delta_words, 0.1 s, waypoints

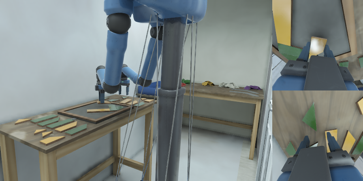R -104 342 1704, 0 100 0, 93 0 -38, 62. L -250 342 1414, 0 100 -1, -35 1 94, 49. Base. Camera 388, 0 18 98, 100 -2 0

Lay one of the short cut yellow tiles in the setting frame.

R down 10 away 40 cw 4 L right 40 away 30 cw 1 close 10 B500500500
